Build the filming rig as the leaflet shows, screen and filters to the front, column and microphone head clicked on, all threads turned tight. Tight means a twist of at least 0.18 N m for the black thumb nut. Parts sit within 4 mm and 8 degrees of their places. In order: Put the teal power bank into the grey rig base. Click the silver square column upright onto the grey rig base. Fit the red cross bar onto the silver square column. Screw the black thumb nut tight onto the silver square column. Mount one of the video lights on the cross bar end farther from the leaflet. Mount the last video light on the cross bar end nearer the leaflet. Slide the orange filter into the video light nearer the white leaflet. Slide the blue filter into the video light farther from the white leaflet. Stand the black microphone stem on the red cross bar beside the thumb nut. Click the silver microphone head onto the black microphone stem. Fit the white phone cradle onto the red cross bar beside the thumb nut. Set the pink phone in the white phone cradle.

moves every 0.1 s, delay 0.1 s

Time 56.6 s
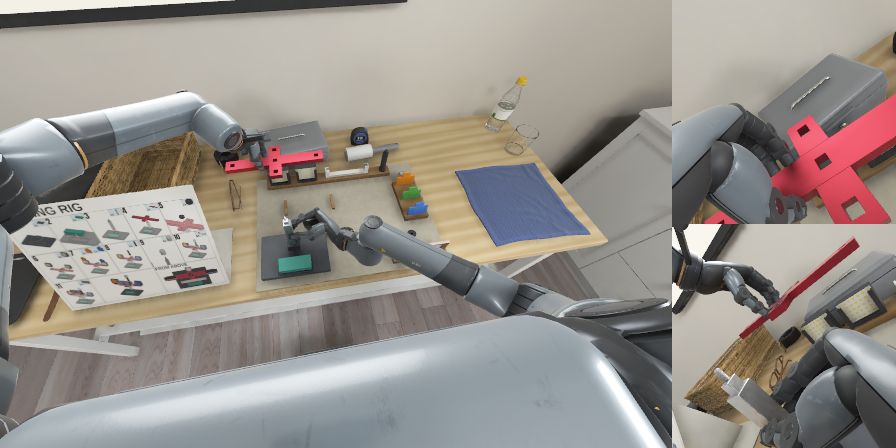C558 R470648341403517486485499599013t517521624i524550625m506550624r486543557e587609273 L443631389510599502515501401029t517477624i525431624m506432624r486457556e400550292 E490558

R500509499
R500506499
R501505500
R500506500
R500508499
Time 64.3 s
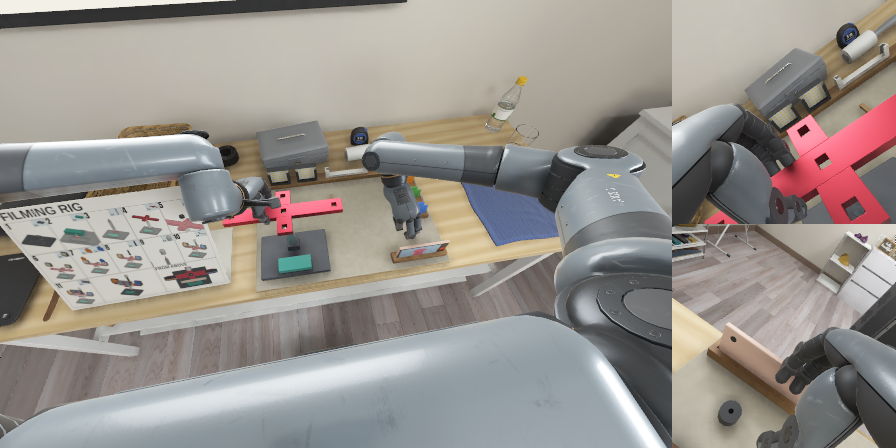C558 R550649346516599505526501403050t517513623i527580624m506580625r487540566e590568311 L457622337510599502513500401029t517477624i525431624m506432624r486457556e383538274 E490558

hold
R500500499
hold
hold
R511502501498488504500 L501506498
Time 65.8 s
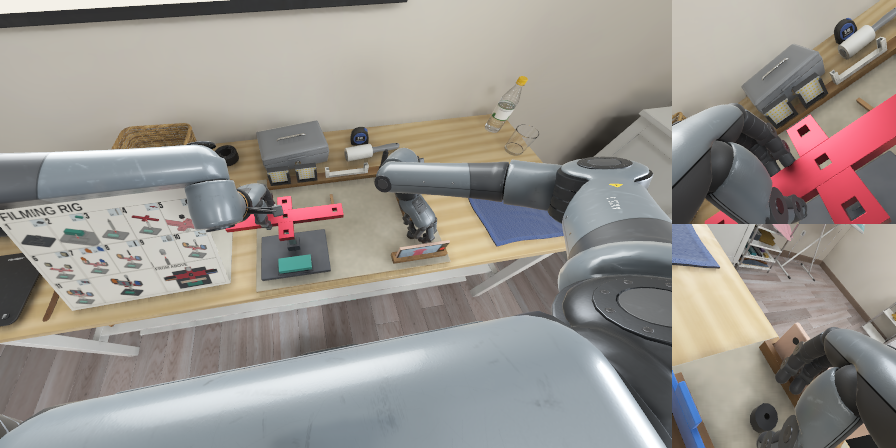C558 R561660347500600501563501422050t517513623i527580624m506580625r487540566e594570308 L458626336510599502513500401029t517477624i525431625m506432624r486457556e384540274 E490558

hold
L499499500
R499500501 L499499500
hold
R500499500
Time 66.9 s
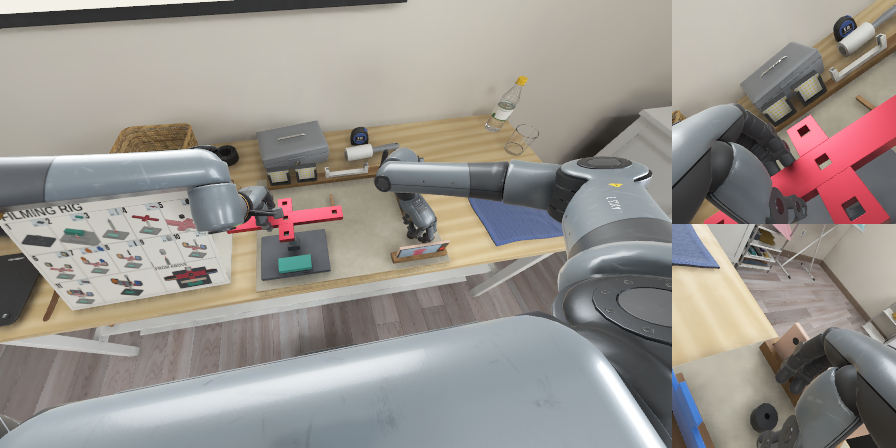C558 R561660348500600501562501422050t517513623i527580624m506580625r487540566e594570308 L457629336510599502513500401029t517477624i525431625m506432624r486457556e384541275 E490558

L500506500
L500506500
L500504500
L500502499
L500501500
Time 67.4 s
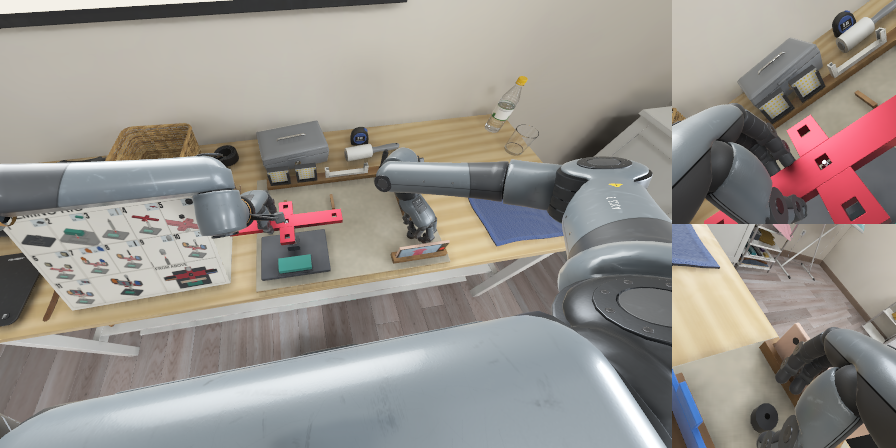C558 R561660348500600501562501422050t517513623i527580624m506580625r487540566e594570308 L457633336510599502513500401029t517477624i525431625m506432624r486457556e385543276 E490558

hold
L500500500
hold
L500501499
L500501500
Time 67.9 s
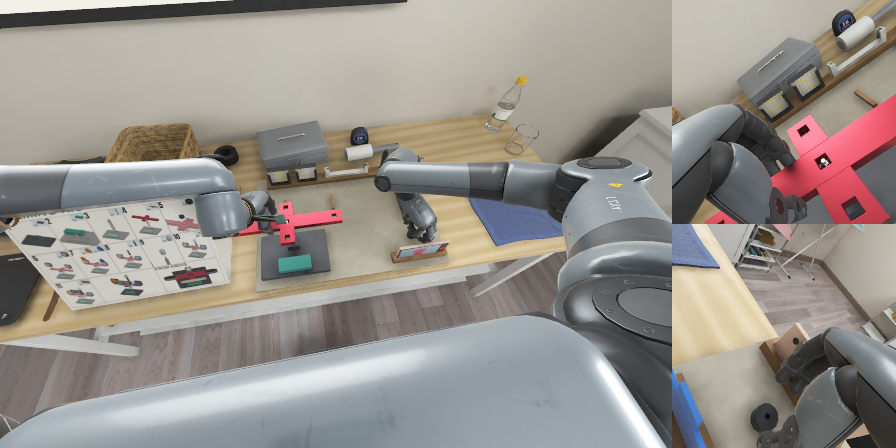C558 R561660348500600501562501422050t517513623i527580624m506580625r487540566e594570308 L457633336510599502513500401029t517477624i525431625m506432624r486457556e385544276 E490558

L500501500
hold
hold
hold
L500501499500499499500
L500504499
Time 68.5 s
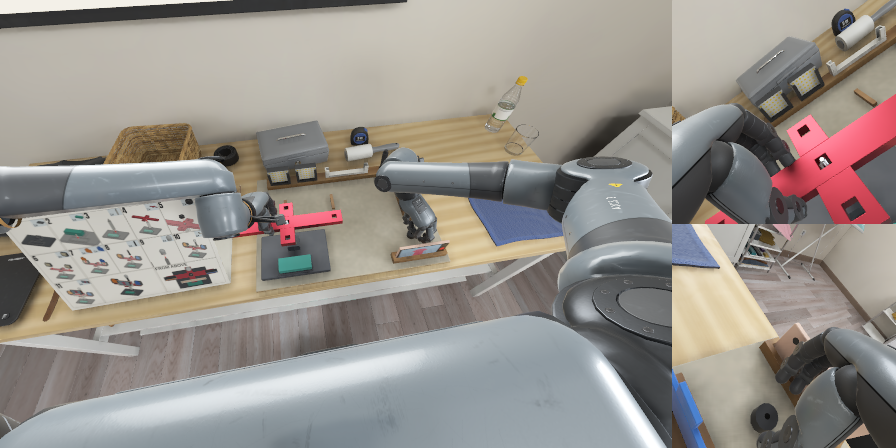C558 R561660348500600501562501422050t517513623i527580624m506580625r487540566e594570308 L457634336510599502513500401029t517477624i525431625m506432624r486457556e385544276 E490558

L500504499500499500500
L500503499
hold
hold
hold
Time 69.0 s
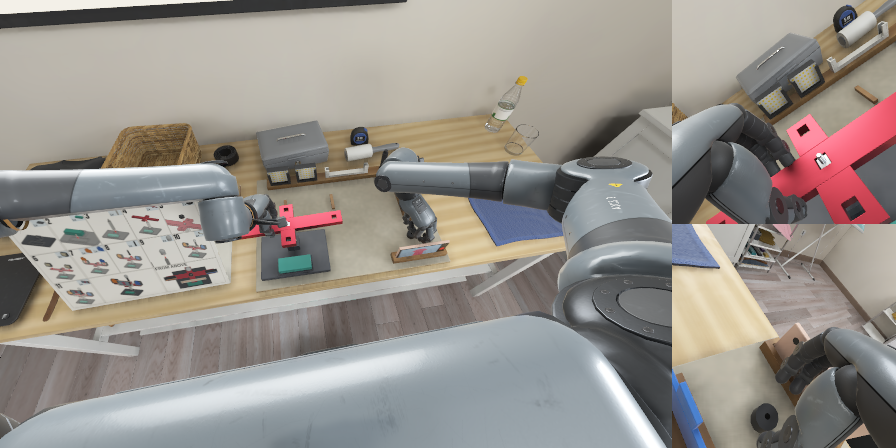C558 R561660348500600501562501422050t517513623i527580624m506580625r487540566e594570308 L457636336510599502514500401029t517477624i525431624m506432624r486457556e385546277 E490558

R500506500t500505500i500495500m500495500 L500500500t502476494i499512497m500512496
R500512501 Lt499500500i500501500m500501500
R500513501500499500500m500495500 Lt500501500i500499500m500499500
R500512501t500504500i500496500m500495500 Lt500501500i500498500m500498500
R500509500t500504500i500496500m500495500 Lt500501500i500498500m500498500
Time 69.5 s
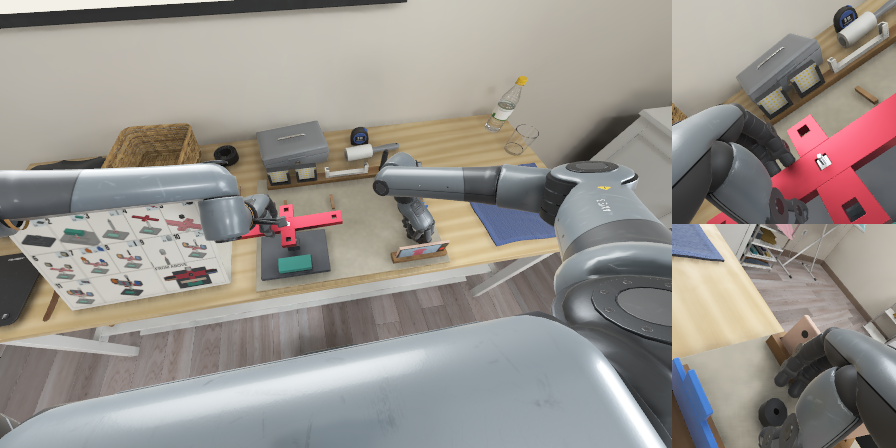C558 R561665348500600501563501422041t517518623i526575624m506575625r487540566e592572308 L457636336510599502514500401033t517480624i526430625m506431625r486457556e385546277 E490558

R500506500i500496500m500495500 Lt500502500i500497500m500498500
R499503500t500504500i500496500m500495500 L500499499t500507499i501492500m500492500r500502504
Rt500504500i500496500m500495500 L500498500t500509499i501489500m500489500r500503506
R500500500t500504500i500496500m500495500 L500493500t500506500i501493500m500492500r500502507
Rt500504500i500496500m500495500 L500488500t500502500m500496500r500501506
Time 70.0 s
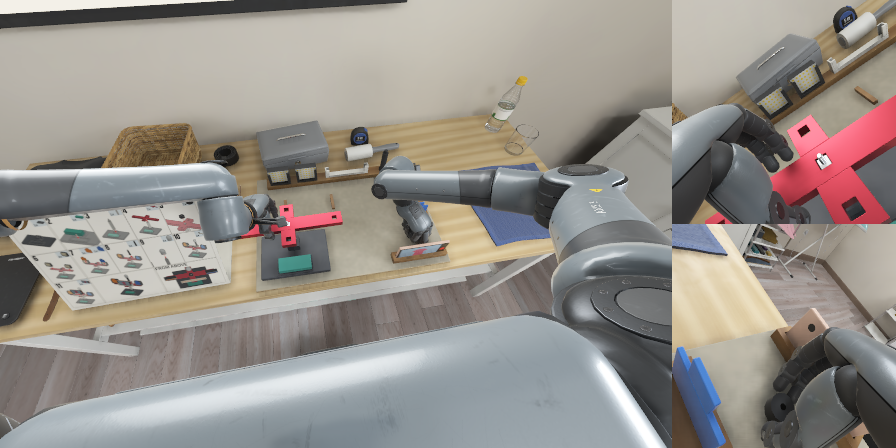C558 R560667348500600501563501422028t517523623i526569624m506567625r487540566e591574308 L457636336510599502514500401050t517487623i527420625m506421625r487459561e385546276 E490558

R501497499t500504500i500496500m500495500 L500491500r500500504
R500494499t500504500i500496500m500495500 L500497500r500500503
R500490500t500499500i500496500m500500499
R500488501i500496500
R500492501t500502500i500501500m500498499
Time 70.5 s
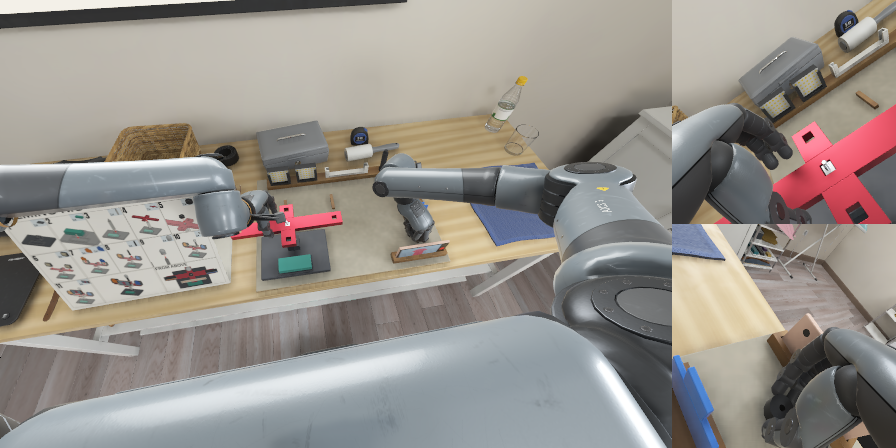C558 R561664348500600501563501422023t517524624i525564625m506564625r487540566e592573308 L457633336510599502514500401052t517488623i527419625m506419625r487460566e384544276 E490558

R500497500t501513497i500497499m500493498r500500499
Rt502521495i500494498m500490497r500500497
Rt501520494i499492497m500490496
R500498500t501519494i499491497m500489495r500500497 L499498500t500499500
R500488500t501519494m500488495r500500497 L491491499500500501500t500494500i500503500m500503500
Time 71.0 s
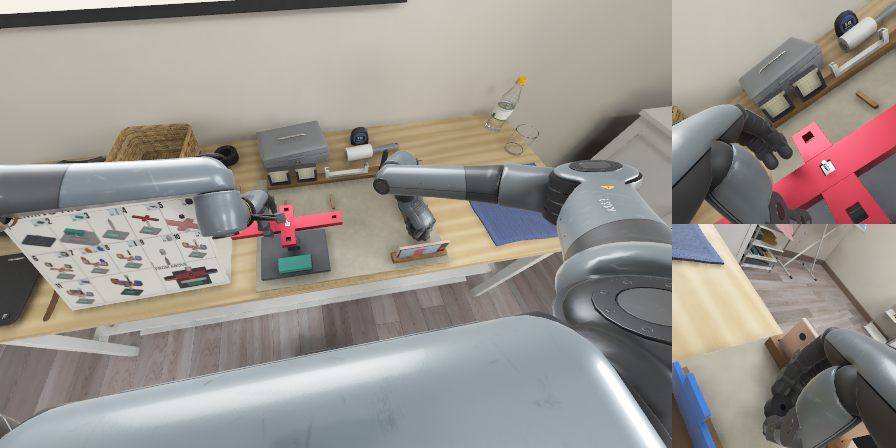C558 R561663348500600501563501422019t517528623i525563624m506563625r487540564e592572308 L457633336510599502514500401052t517488623i527419625m506419625r487460566e384544276 E490558

R500476500e507485501 L482483499t500498500i500501500m500501500
R499465499t501518495i499492498m500489496r500500497 L475475498500499501500t500493500i500503500m500504500r500500499
R497458498 L470470498500499502500t500501500i500499500m500499500r500500501
R488457498500501500500t502519494m500488495r500500497 L467467499499500502500t500502500m500499500
R478459498500502500500t502522493i499491497m500487494e496478509 L466467499499500502500i500499500r500500501
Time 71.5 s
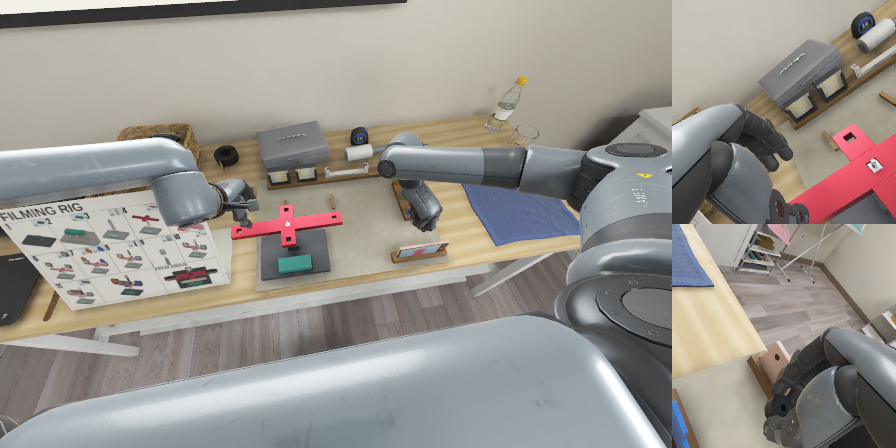C558 R559646348500600502563501422019t517527623i525563624m506563625r487540560e597564308 L445620336507600502515501401046t517483623i526421625m506421625r487460567e379536266 E490558

R466468496499503499500t503524492i499490497m500486494r500501498e486475516 L466467499500499502500
R458478495499504499500t503525491i499489496m500485493e479483518 L466467500500499502500
R453486495499504500500t503522493i499491497m500486494r500501499e474493518 L465467500499499502500
R452490495499504500500t503524492i499490496r500501499e470493518 L465467499499500502500
R452492495500504500500t502517495i499493498m500488495r500501499e468495517 L466466499500500502500
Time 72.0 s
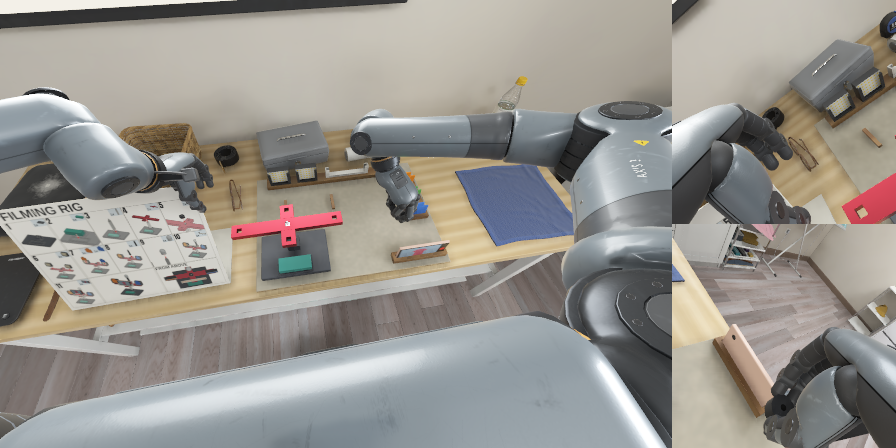C558 R538632345501600501558500418018t517528623i525562624m506563625r487541557e589555315 L426602335504600501516501401049t517486623i527420625m506420625r487460567e375526246 E490558

R451493495500504500500r500501499e468500514 L467466499500499502500
R451493494500504500500e467503512 L468468499
R451493495500504500500e462496512 L471473500499500502500
R451493495500504500500e461494510 L478485500
R452493495500504501500e463498507 L486497500
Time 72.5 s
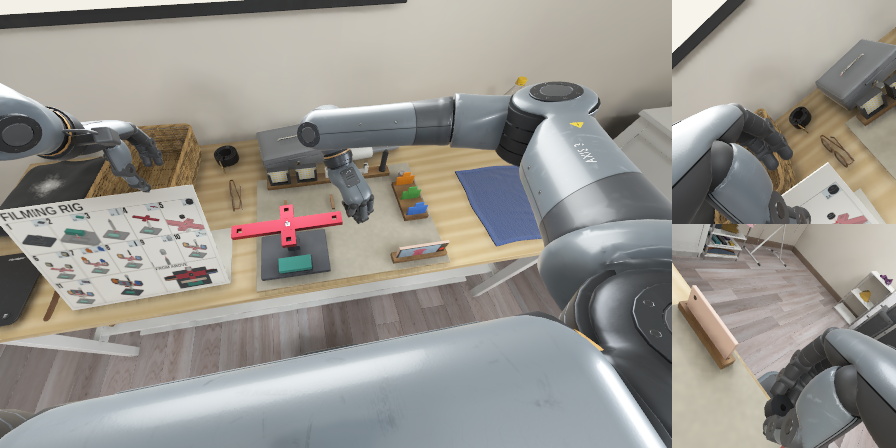C558 R511628343502600501551500414019t517528623i525563624m506563625r486543556e569553324 L409585335500600501517501401049t517486623i527420625m506420625r487460567e375523231 E490558

R452494495500504501500t501519495 L493501500
R452493495500504500500t501518495
R452493494500504500500
R452493494500504501500e458501497
R454494495500503501500t502521494i499492498m500487495e458500494
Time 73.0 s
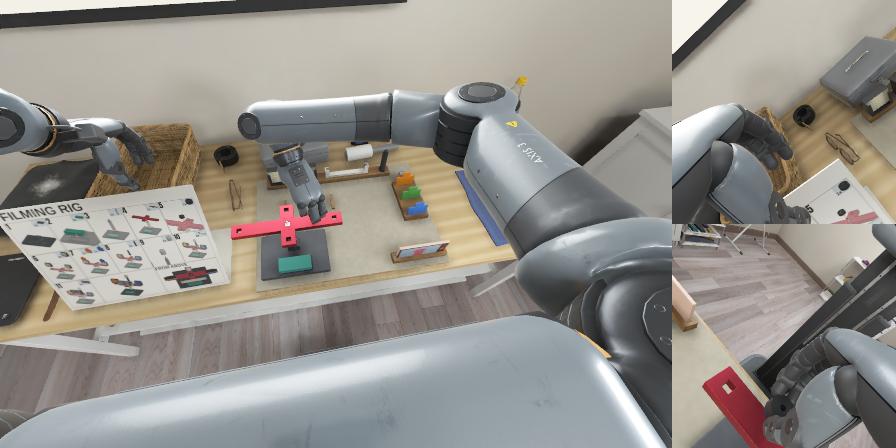C558 R484625339502600500544499410019t517527623i525562624m506563625r486543556e547554325 L406585335500600501517501401049t517486623i527420625m506420625r487460567e375523229 E490558

R460497496500503500500t502518495i499493498m500488495e462502491
R474505497t502521494i499492498e473505492
R488512499500501501500t502523493i499491497m500486494e485507495
R497510500t502521493m500487494
Rt502518495i500493498m500488495
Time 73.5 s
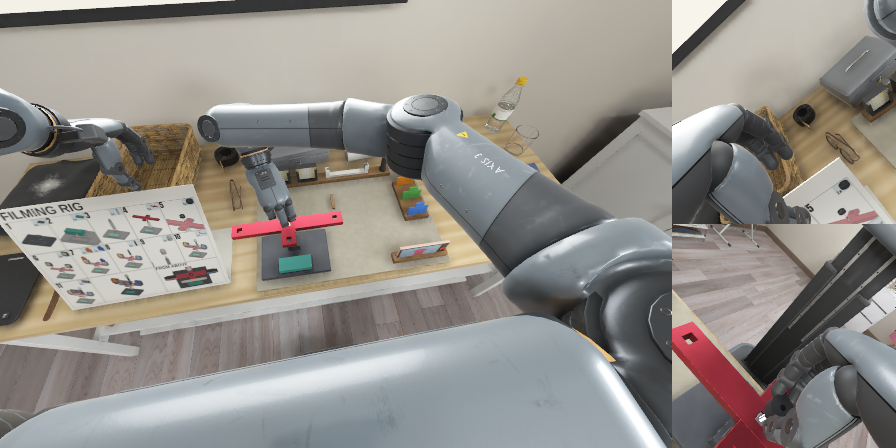C558 R469626338502600500541499409018t517528623i525562624m506563625r486543556e530556322 L406585335500600501517501401049t517486623i527420625m506420625r487460567e376523230 E490558

R501500500
hold
hold
R501503500
R501505500
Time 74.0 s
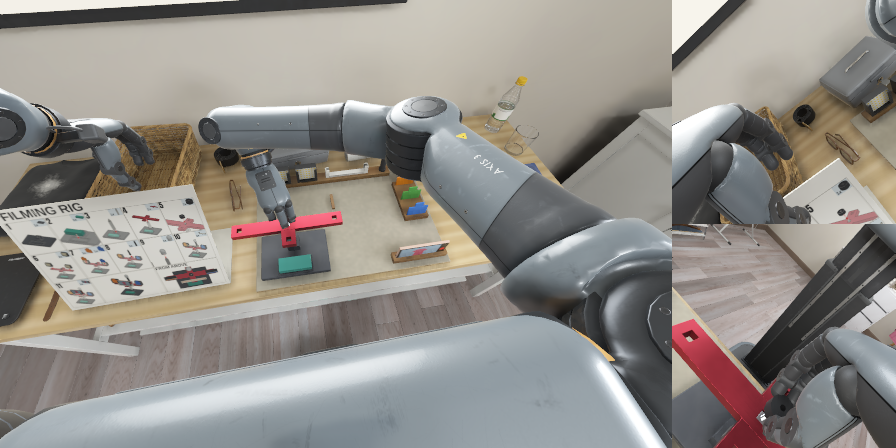C558 R469627338501600500541499409019t517527624i525562624m506562625r486543556e529557321 L406585335500600501517501401049t517486623i527420625m506420625r487460567e376523230 E490558

R501505500
R501503500
R500502500
R500502500
hold
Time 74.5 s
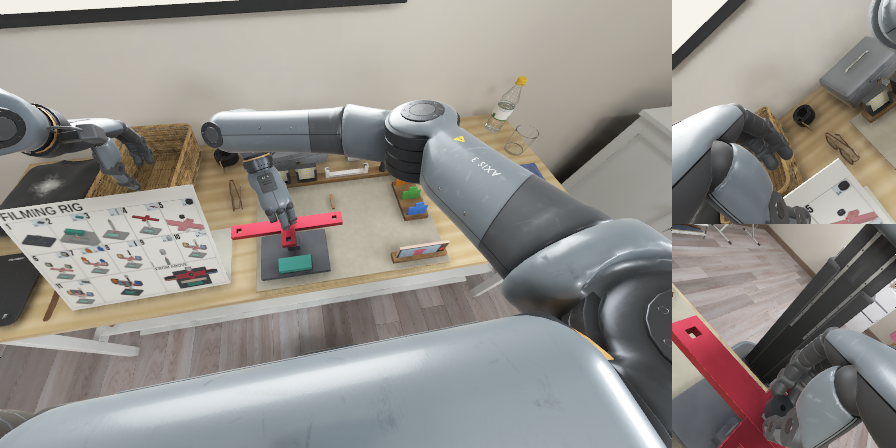C558 R469629338502600500541499409019t517527624i525562624m506562625r486543556e529558321 L406585335500600501517501401049t517486623i527420625m506420625r487460567e375523230 E490558

R500501499
R500502500
R500503500
hold
hold
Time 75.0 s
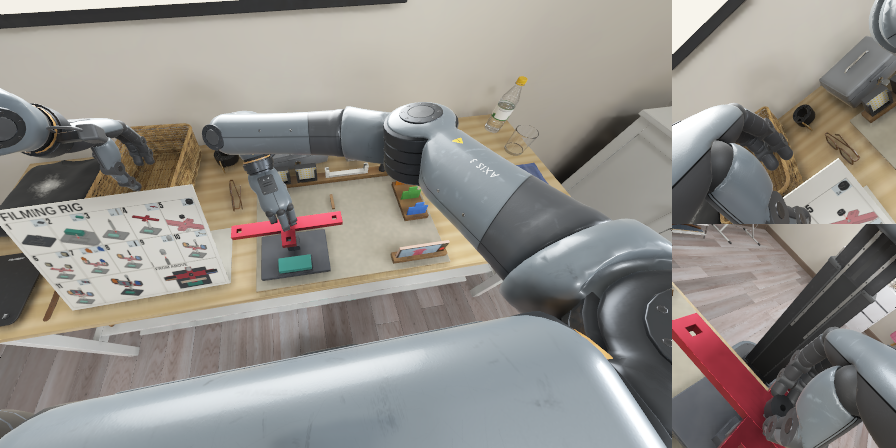C558 R469630338502600500541499409019t517527624i525562624m506562625r486543556e529559321 L406585335500600501517501401049t517486623i527420625m506420625r487460567e375523230 E490558

hold
R500500500499500500500
R500502500498500500500
R500503500
R500503500
hold
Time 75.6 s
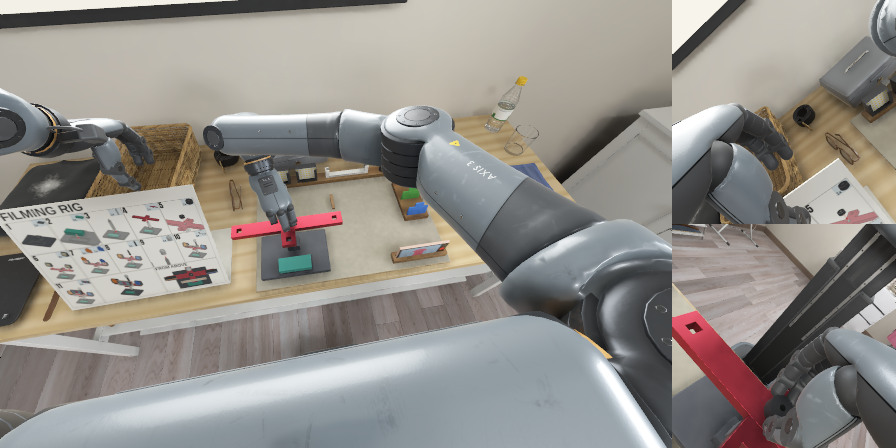C558 R469631338502600498541497409019t517527624i525562625m506562625r486543556e528560320 L406585335500600501517501401049t517486623i527420625m506420625r487460567e375523230 E490558

Rt501519494m500487494
Rt501518495m500488494
hold
R500501500500504500500t502520494i499492497m500487494
R500501499502522501500
R500501498504541501500t502518495i500493498m500488495e540500511 L500500500
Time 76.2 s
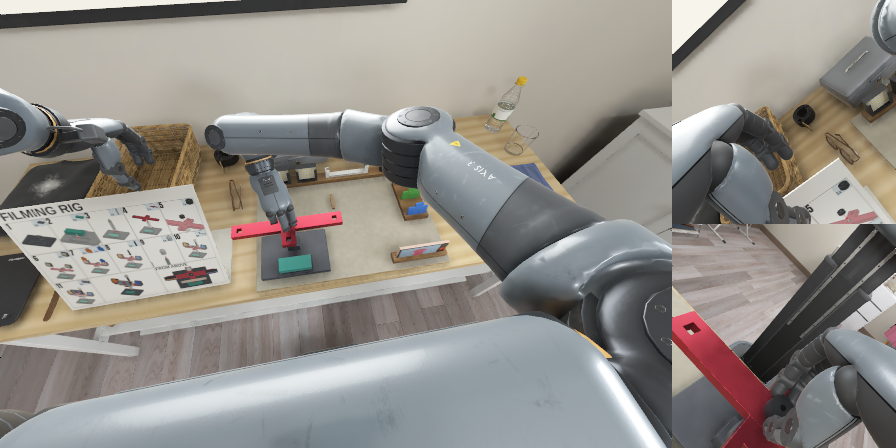C558 R469632338501600499534498406018t517527624i525562624m506562624r486543556e528560321 L406585335500600501517501401049t517486623i527420625m506420625r487460567e376523230 E490558

R500501499503550500500t501517495i500494498
R499501499501552500500t501516496i500495499m500489496e548498507
R499501500500552501500t501515496m500490496
R499501500500552501500i500496499e551495500
R499501500500552501500t501514497
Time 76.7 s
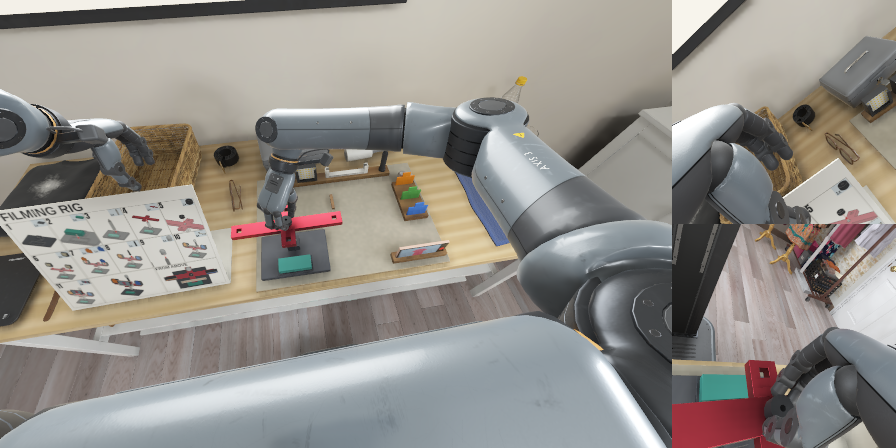C558 R468632338501600502444502417019t517527624i525562624m506562624r486543556e552559325 L406585335500600501517501401049t517486623i527420625m506420625r487460567e375523230 E490558

R499501501500551501500e539481497
R500501501500543501500e524471499
R500501501500535501500
R500501501500531500500e511486498 Le499501500
R500501500500521500500i500497499
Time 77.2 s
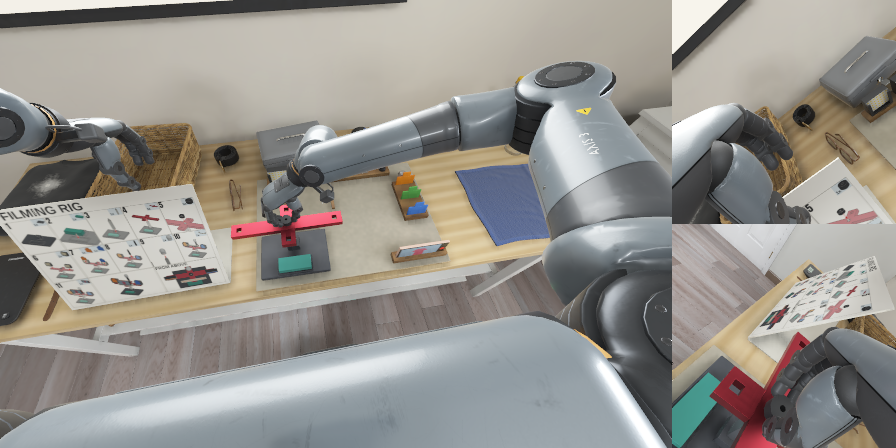C558 R468631338501600500401501484019t517526624i525562624m506562624r486543556e570548324 L406585335500600501517501401049t517486623i527420625m506420625r487460567e376523230 E490558

R500501500500508501500
Rt501512497i500498499m500491496
Rt501514496i500497499
R500501500500501500500
R500501500500510499500e508511497
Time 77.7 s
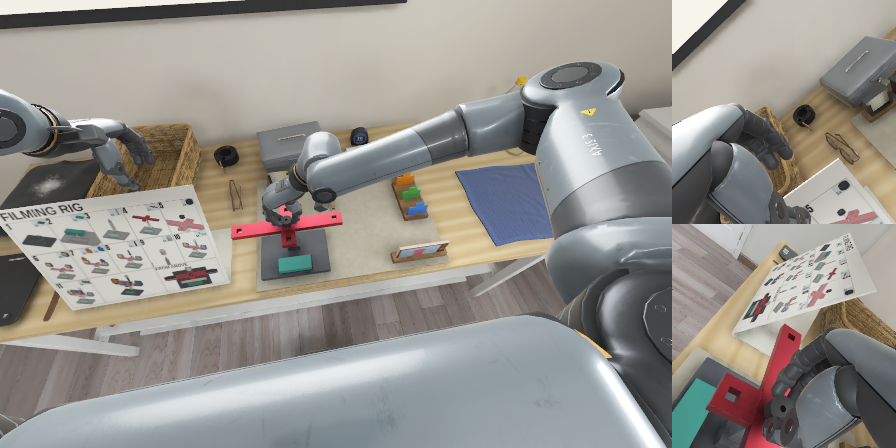C558 R468632337500600500400500497019t517526624i525562624m506562624r486543556e572548323 L406585335500600501517501401049t517486623i527420625m506420625r487460567e375523230 E490558

R500501500500523499500
R500501500500530500500
R500501500501536500500
R500501500501545500500
R500501501501551501500
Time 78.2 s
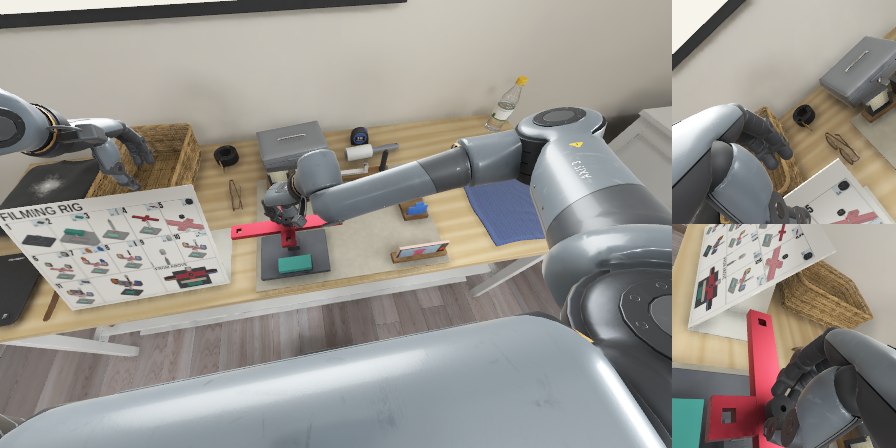C558 R468632337501600500412501547019t516527624i525562624m506562624r486543556e577560320 L406585335500600501517501401049t517486623i527420625m506420625r487460567e375523229 E490558

R500501501501552500500
R500501501500552500500e468529497
R500501501500552500500
R500500501500552499500
R500500500500552499500e453525490
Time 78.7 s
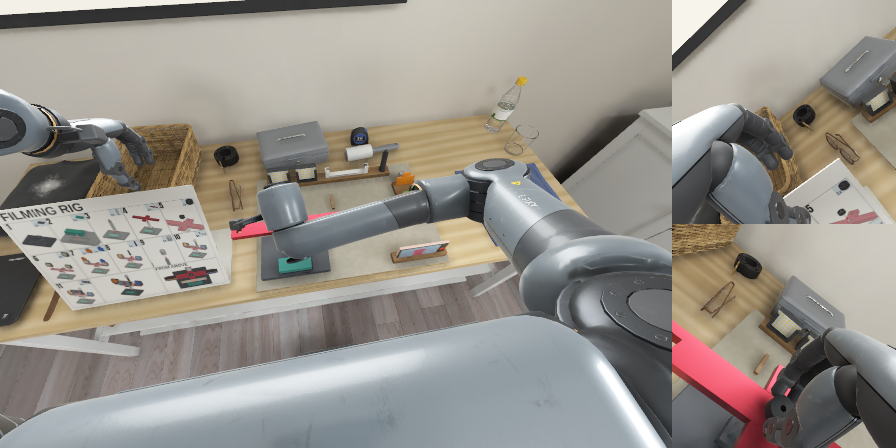C558 R468632338499600500490500600019t516527624i525562624m506562624r486543556e564579317 L406585335500600501517501401049t517486623i527420625m506420625r487460567e375523230 E490558

R500500500501540499500
R500500499501519499500
Rt503513497m500490496
hold
hold
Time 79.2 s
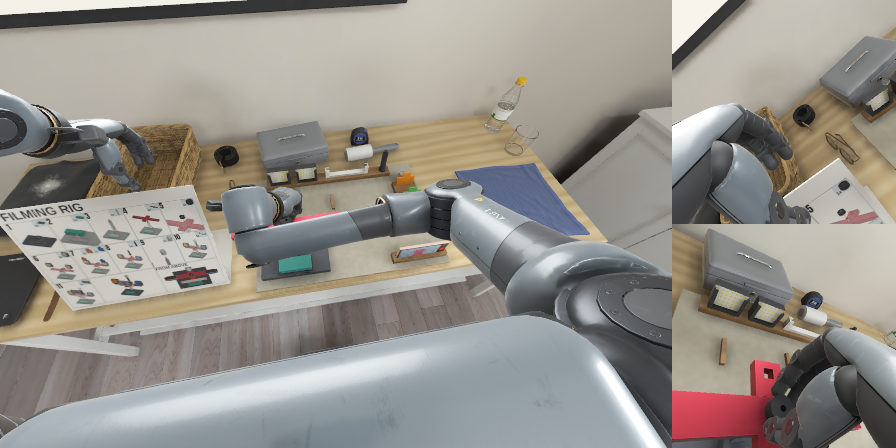C558 R468632338499600501536499593019t517527624i525562624m506562624r486543556e550587313 L406585335500600501517501401049t517486623i527420625m506420625r487460567e375523230 E490558

Rt501507499i500498500m500495498
Rt499500500i500499500m500501500
R500501500t499499500i500501500
R500501500t499498500i500501500m500501500
Rt500498500i500502500m500502500
Rt500497500i500503500m500503500
Rt500494500i501508500m500509500r500499504
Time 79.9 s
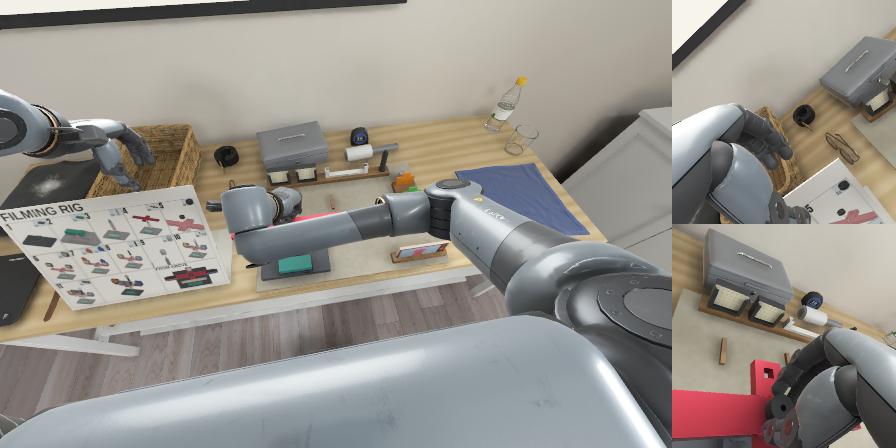C558 R468632338499600501535499594024t517524624i525564624m506565624r486543556e550587313 L406585335500600501517501401049t517486623i527420625m506420625r487460567e375523230 E490558

Rt500496500r500499505
Rt500498500r500499505
Rm500502500r500499506
Ri500501500r500499505
Rr500499504
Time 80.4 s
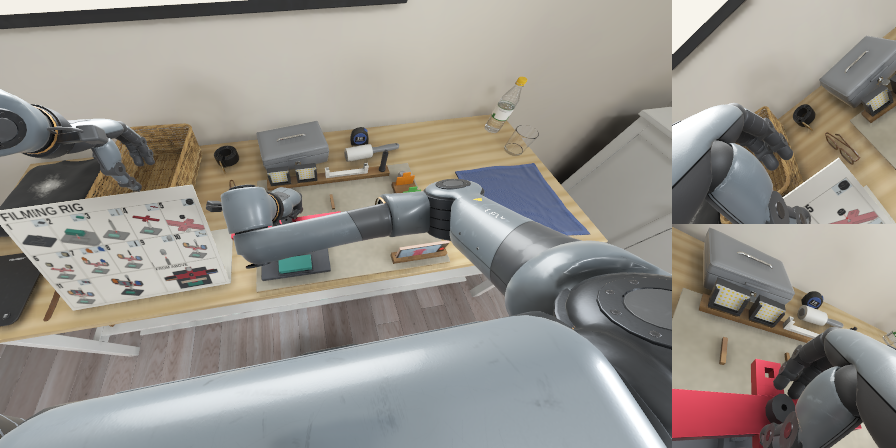C558 R468632338499600501535499594036t517520624i526572624m506573624r487541562e550587313 L406585335500600501517501401049t517486623i527420625m506420625r487460567e375523230 E490558

hold
Rr500500501
R500499500500489500500
R500500500500469500500
R501500500500455500500e541477511
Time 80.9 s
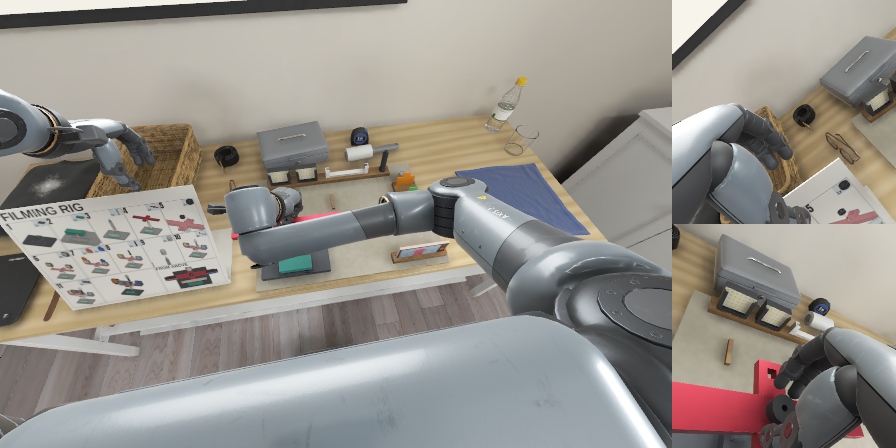C558 R468632338500600501522499597037t517520624i526573624m506573624r487540566e552586314 L406585335500600501517501401049t517486623i527420625m506420625r487460567e376523230 E490558

R501499499500450500500
R501500498499449500500e541472506
R500500499499449500500
R500499499499450501500
R500499499499450501500e520465505
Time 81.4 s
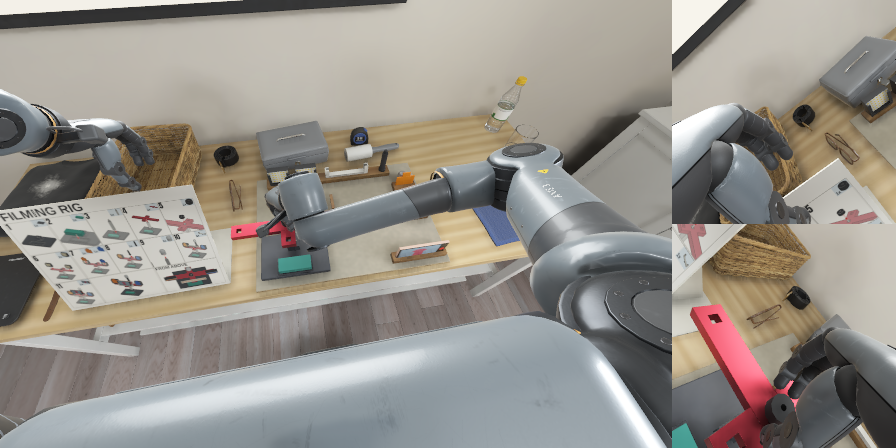C558 R468632338501600500434501575037t517520624i526573624m506573624r487540566e572573318 L406585335500600501517501401049t517486623i527420625m506420625r487460567e375523230 E490558

R501499500500453501500
R501500500500460501500
R500500500499464501500
R500499502499467500500
R500498502500469500500
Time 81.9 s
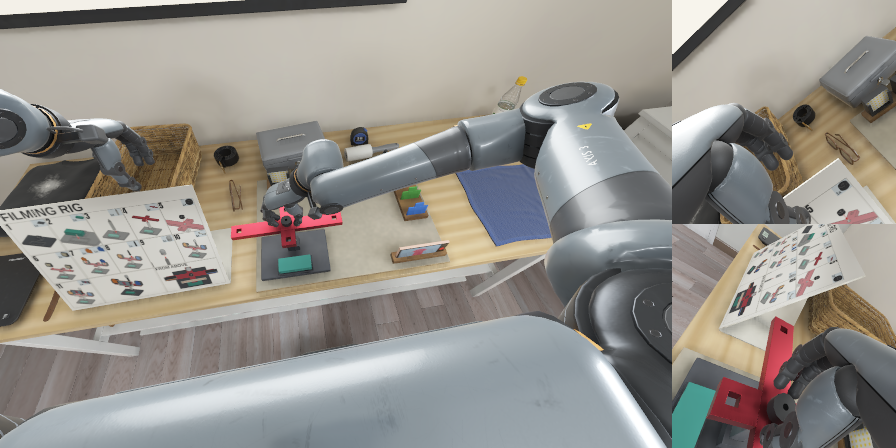C558 R468632337501600500401501512037t517520624i526573624m506573624r487540566e575553322 L406585335500600501517501401049t517486623i527420625m506420625r487460567e375523229 E490558

R500499500500470500500e488502503
R500499499500467500500
R501500499499460499500
R501499500499454500500
R500500500500451500500e460515503
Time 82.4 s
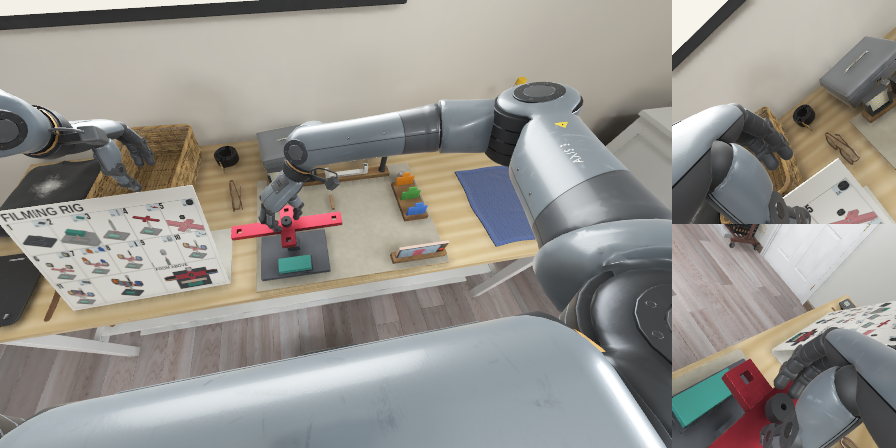C558 R468632338501600501418501442037t517520624i526573624m506573624r487540566e565554324 L406586335500600501517501401049t517486623i527420625m506420625r487460567e375523230 E490558

R500500500500449499500
R500499500500449499500
R501500500500450499500e451501495
R501500501501450499500
R501500502501450499500
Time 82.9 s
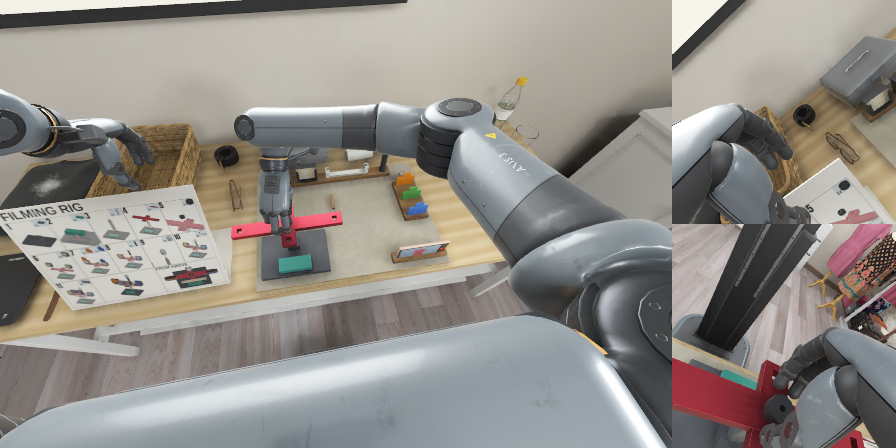C558 R469632337500600501500501400037t517520624i526573624m506573624r487540566e542559324 L406585335500600501517501401049t517486623i527420625m506420625r487460567e375523229 E490558

R501500502501449499500e463496490
R500500501502449499500
R500500502502450499500
R500500502501456499500e488492495
R500499501501475499500
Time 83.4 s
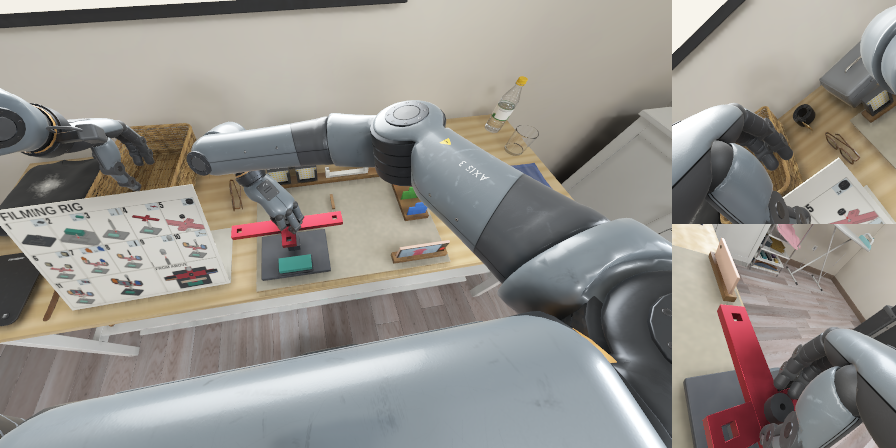C558 R469632338499600501576501435037t517520624i526573624m506573624r487540566e525558320 L406585335500600501517501401049t517486623i527420625m506420625r487460567e376523230 E490558

hold
hold
hold
hold
Rt500505500i500497500m500496500
Rt500506500i500496500m500495500
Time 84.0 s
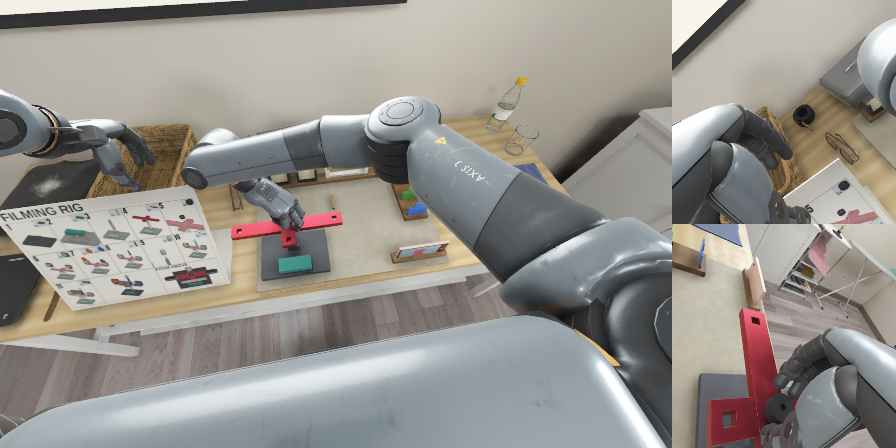C558 R468632338500600501589501454037t517520624i526573624m506573624r487540566e523556319 L406585335500600501517501401049t517486623i527420625m506420625r487460567e375523229 E490558

Rt500506500i500496500m500495500
R501501500t500505500i500496500m500495500
Rt500505500i500496500m500495500
Rt500499500i500496500m500495500
Ri500496500m500495500
